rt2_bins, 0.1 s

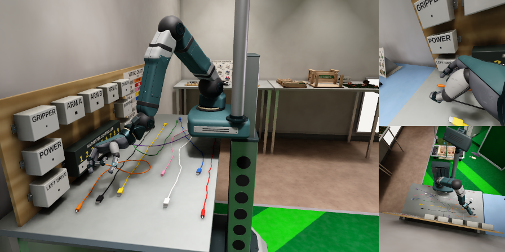R 370 517 112, -11 82 -56, 99 14 0, 31, tips 15 14 124, 15 76 125, 7 43 74. Base. Camera -20 1200 491, 14 -94 -31, -99 -15 -1

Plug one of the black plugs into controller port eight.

0 129 126 123 128 128 127 197 128 129 128 128 129 128 128 128 128 128 128 128
